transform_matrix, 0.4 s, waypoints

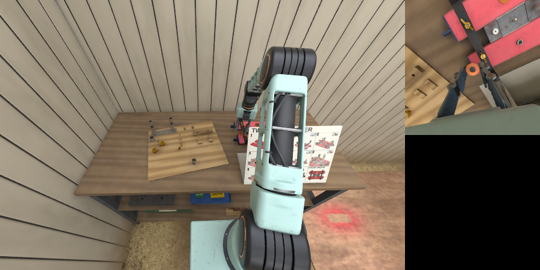R 593 -118 87, -1 0 -100, -25 -97 0, 35. Base. Head -2 48. Camera -2 132 728, 66 -2 -75, -3 -100 0
matrix: 0.968 -0.253 -0.006 0.593 -0.253 -0.968 -0.001 -0.118 -0.006 0.002 -1.000 0.087; gripper: 0.035
base: 0.000 0.000 0.000
head: -0.033 0.845

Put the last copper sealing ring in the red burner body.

matrix: 0.885 -0.466 -0.002 0.598 -0.466 -0.885 0.000 -0.240 -0.002 0.002 -1.000 0.087; gripper: 0.030
